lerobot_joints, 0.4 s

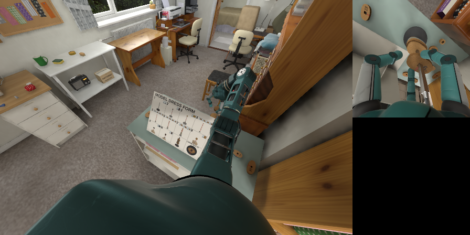R joints -2 61 55 43 -111 108, 641 93 1002, -1 0 -100, 4 -100 0, 48, tips 0 -31 151, 28 16 152, -29 17 152. Torso joints 644. Base. Head 32 52. Camera 94 40 1532, 52 32 -79, 53 -85 0
{"j1.pos": -2.3, "j2.pos": 61.4, "j3.pos": 55.4, "j4.pos": 43.3, "j5.pos": -110.5, "j6.pos": 108.3, "grip.pos": 32, "thumb_x.pos": 0.0, "thumb_y.pos": -30.9, "thumb_z.pos": 151.3, "index_x.pos": 28.1, "index_y.pos": 16.2, "index_z.pos": 151.9, "middle_x.pos": -29.1, "middle_y.pos": 16.8, "middle_z.pos": 152.2, "t1.pos": 644.1, "forward.pos": 0.0, "left.pos": 0.0, "turn_left.pos": 0.0, "pan.pos": 32.0, "tilt.pos": 52.1}

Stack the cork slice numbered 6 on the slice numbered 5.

{"j1.pos": -12.9, "j2.pos": 64.2, "j3.pos": 49.4, "j4.pos": 15.5, "j5.pos": -110.6, "j6.pos": 106.6, "grip.pos": 22, "thumb_x.pos": 0.0, "thumb_y.pos": -31.3, "thumb_z.pos": 151.2, "index_x.pos": 24.0, "index_y.pos": 14.0, "index_z.pos": 150.6, "middle_x.pos": -24.9, "middle_y.pos": 14.5, "middle_z.pos": 150.4, "t1.pos": 644.1, "forward.pos": 0.0, "left.pos": 0.0, "turn_left.pos": 0.0, "pan.pos": 31.8, "tilt.pos": 52.1}
